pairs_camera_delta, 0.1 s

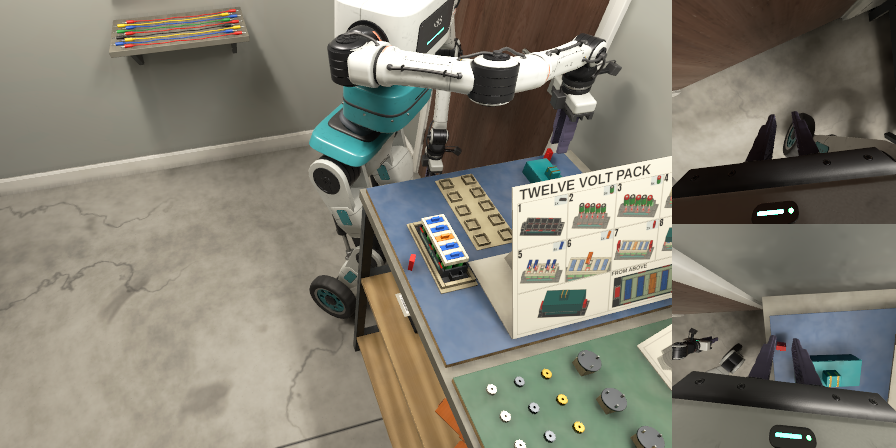R 583 -209 1185, 13 66 74, 6 74 -67, 30. L 385 -156 1896, 0 67 74, 4 74 -67, 30. Base. Camera 1672, 0 -67 -74

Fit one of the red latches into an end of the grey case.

R: position x=-1 y=+2 z=+3 rotation rx=+0.0 ry=+0.2 rz=+0.2 | L: position x=+0 y=+0 z=+0 | base forward=+0 left=+0 turn_left=+0.0
